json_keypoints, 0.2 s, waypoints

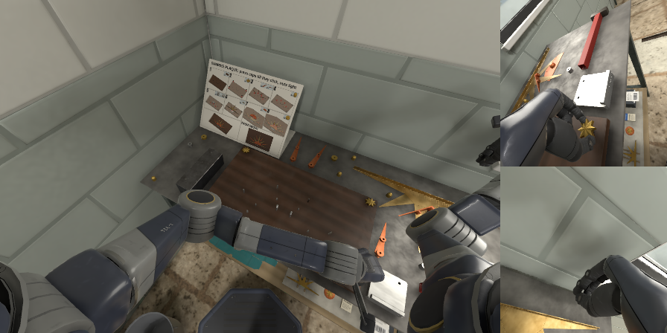R 478 -683 213, 4 -2 -100, 76 -65 4, 0, tips 16 45 123, 24 51 125, 6 49 124, -10 43 56, -22 42 51. L 202 -289 45, 0 -1 -100, -14 99 -1, 11, tips 15 -29 124, 15 -65 125, 6 -45 63, -10 -43 56, -22 -42 51. Base. Head 0 53. Camera 108 -3 681, 60 0 -80, 0 -100 0
{"right": {"points": [473.7, -679.8, 333.1, 470.5, -676.2, 212.8, 485.6, -689.2, 213.7], "thumb": [15.8, 45.1, 123.0], "index": [24.3, 51.2, 125.0], "middle": [5.8, 49.2, 124.4], "ring": [-10.2, 43.3, 56.0], "little": [-22.2, 42.0, 50.7]}, "left": {"points": [202.0, -288.0, 165.0, 199.5, -273.5, 44.9, 203.9, -304.0, 45.1], "thumb": [15.2, -29.1, 123.7], "index": [15.1, -64.8, 125.2], "middle": [6.5, -45.0, 62.9], "ring": [-9.8, -42.9, 55.6], "little": [-22.2, -42.2, 51.0]}, "base": [0.0, 0.0, 0.000], "head": [0.001, 0.920]}

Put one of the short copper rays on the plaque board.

{"right": {"points": [474.2, -679.4, 332.8, 470.3, -675.9, 212.5, 485.8, -688.9, 213.4], "thumb": [17.5, 61.1, 115.9], "index": [21.8, 43.3, 121.8], "middle": [5.4, 42.2, 120.7], "ring": [-10.7, 42.8, 55.8], "little": [-21.6, 41.4, 51.0]}, "left": {"points": [202.4, -287.6, 158.2, 200.7, -278.9, 38.1, 203.7, -298.6, 38.3], "thumb": [15.5, -36.7, 121.8], "index": [16.2, -56.9, 123.0], "middle": [6.4, -44.2, 62.9], "ring": [-9.9, -42.7, 55.7], "little": [-21.5, -41.3, 51.0]}}
